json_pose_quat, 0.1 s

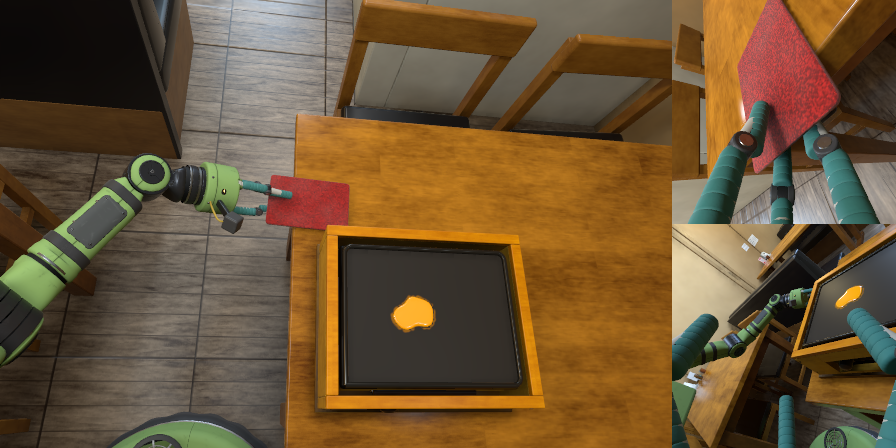R 494 -191 257, 22 97 -7, 93 -23 -29, 102. L 613 323 -1, 70 -58 -41, -71 -53 -46, 28. Camera 356 87 773, 36 16 -92, 70 -70 15
{"right": {"position": [0.494, -0.191, 0.257], "rotation": [0.500, -0.633, -0.366, -0.464], "gripper": 0.102}, "left": {"position": [0.613, 0.323, -0.001], "rotation": [0.042, 0.689, -0.482, 0.540], "gripper": 0.028}}

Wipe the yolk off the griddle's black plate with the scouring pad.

{"right": {"position": [0.495, -0.191, 0.257]}, "left": {"position": [0.611, 0.321, -0.002], "rotation": [0.048, 0.697, -0.487, 0.524], "gripper": 0.018}}
